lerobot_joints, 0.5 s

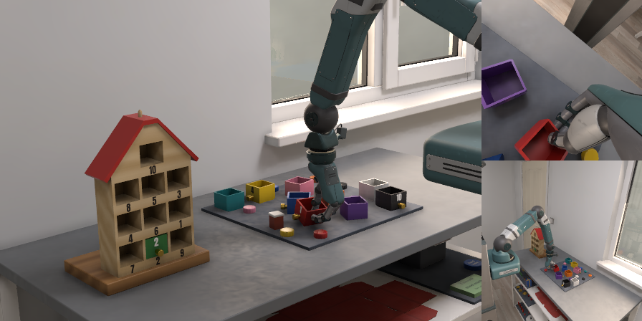R joints -14 51 110 20 -162, 519 86 42, 59 -5 -80, -80 6 -60, 2, tips 15 37 125, 21 56 126, 4 53 126. Torso joints 789. Base. Camera -755 1270 638, 77 -58 -26, -61 -79 -3
{"j1.pos": -13.7, "j2.pos": 50.7, "j3.pos": 109.7, "j4.pos": 20.0, "j5.pos": -161.6, "grip.pos": 2, "thumb_x.pos": 15.5, "thumb_y.pos": 37.2, "thumb_z.pos": 124.5, "index_x.pos": 20.8, "index_y.pos": 55.7, "index_z.pos": 125.7, "middle_x.pos": 4.0, "middle_y.pos": 53.4, "middle_z.pos": 126.1, "t1.pos": 789.3, "forward.pos": 0.0, "left.pos": 0.0, "turn_left.pos": 0.0}

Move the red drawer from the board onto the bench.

{"j1.pos": -13.7, "j2.pos": 46.8, "j3.pos": 111.2, "j4.pos": 22.4, "j5.pos": -161.6, "grip.pos": 0, "thumb_x.pos": 15.4, "thumb_y.pos": 41.0, "thumb_z.pos": 123.4, "index_x.pos": 20.8, "index_y.pos": 55.3, "index_z.pos": 124.7, "middle_x.pos": 4.0, "middle_y.pos": 53.2, "middle_z.pos": 124.8, "t1.pos": 789.4, "forward.pos": 0.0, "left.pos": 0.0, "turn_left.pos": 0.0}
